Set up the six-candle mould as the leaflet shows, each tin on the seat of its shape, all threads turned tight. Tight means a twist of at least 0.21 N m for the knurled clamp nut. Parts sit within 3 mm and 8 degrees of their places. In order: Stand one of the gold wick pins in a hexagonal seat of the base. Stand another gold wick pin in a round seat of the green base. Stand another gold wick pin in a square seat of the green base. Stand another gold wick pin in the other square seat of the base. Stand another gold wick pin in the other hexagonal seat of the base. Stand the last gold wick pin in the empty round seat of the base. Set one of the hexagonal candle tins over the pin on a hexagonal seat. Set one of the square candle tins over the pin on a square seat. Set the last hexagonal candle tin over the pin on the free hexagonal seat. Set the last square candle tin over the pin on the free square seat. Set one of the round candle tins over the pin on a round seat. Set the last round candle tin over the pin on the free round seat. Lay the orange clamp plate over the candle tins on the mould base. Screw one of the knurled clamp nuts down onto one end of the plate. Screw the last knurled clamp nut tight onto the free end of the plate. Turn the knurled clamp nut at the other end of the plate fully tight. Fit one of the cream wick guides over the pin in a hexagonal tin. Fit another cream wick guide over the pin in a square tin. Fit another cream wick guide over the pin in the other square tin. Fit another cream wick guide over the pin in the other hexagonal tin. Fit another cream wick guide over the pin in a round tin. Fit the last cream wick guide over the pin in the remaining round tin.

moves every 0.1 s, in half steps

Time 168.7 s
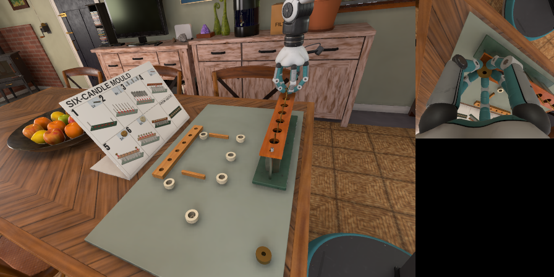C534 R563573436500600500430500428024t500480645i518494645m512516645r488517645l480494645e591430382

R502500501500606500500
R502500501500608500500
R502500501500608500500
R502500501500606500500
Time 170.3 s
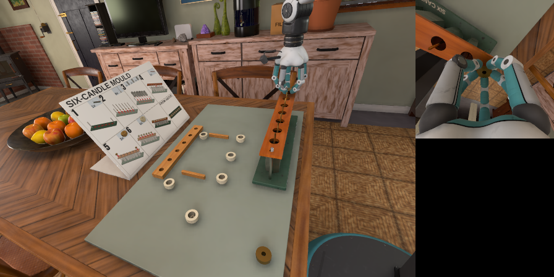C534 R562573437500600499579501561024t500480646i518494645m511516645r488516645l480493645e590430382

R503500499501608498500
R503500499500606500500
R503500499500606500500
R503500499500606500500t500510495i486505493m491491493l515504492
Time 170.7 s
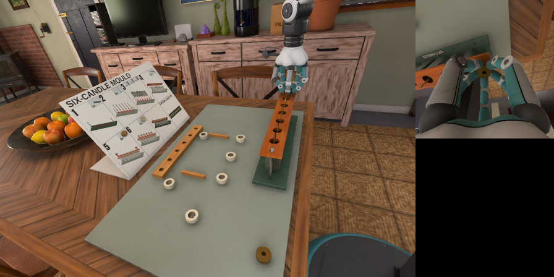C534 R563573437500600499599500485024t500480646i518494645m511516645r487516645l480493645e590430382

R503500499500606500500
R503500499500606500500t500509495i487504493r510489493
R503500499501578498500t500504498i494502497m496496497r505495497l507502497
R501500498501536498500t500499500i500500499m499500500r500499500l500499500
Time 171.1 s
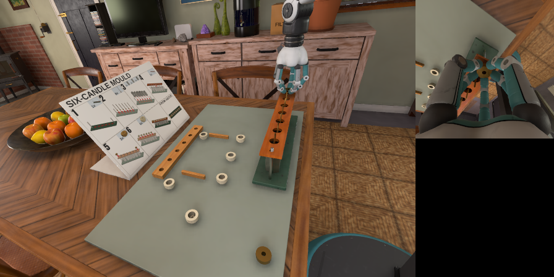C534 R563573437500600500568500427024t500480646i518494645m511516645r487516645l480493645e590430382

R501496498i501500500m500501500r500500499
R503494499t500499500l500499500
R502490501i500500499m500501499r500500499l500500499
R500484500t500499500i501500500r499501500l499500500
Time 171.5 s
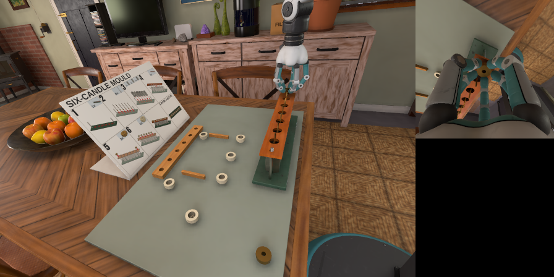C534 R563572437500600500562500421028t500478646i519494645m512518645r486518645l478492646e591429381

R501486498m501501500r499501500l499500499
Rt500497500i503499501m502501501r499502501l498500500
Ri504499501m502502502l499500501
Rm502502501r499502501l499500501
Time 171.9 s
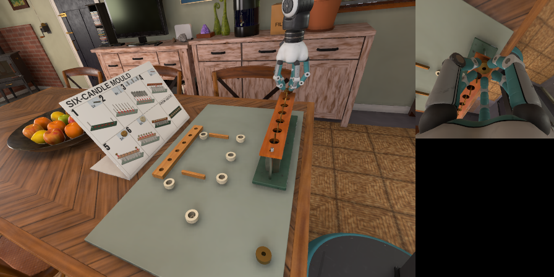C534 R563570437500600500562500421032t500475646i522493646m513519645r485519646l477493645e591428380

Rt500499501i503499501m502502501l499500501
R501502498500474500500
R501502498500432500500
R503502499499404502500
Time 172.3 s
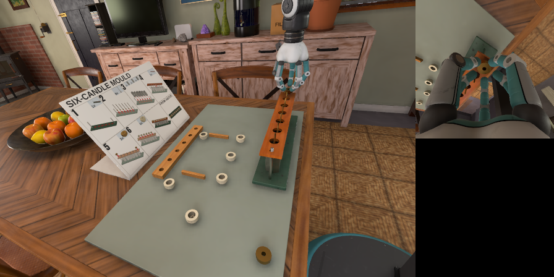C534 R563570437500600500578500438035t500474647i524492646m515520646r485520646l476493646e591428380

R503500499499396502500
R502500501500398500500
R501502498500398500500
R501502498500396500500
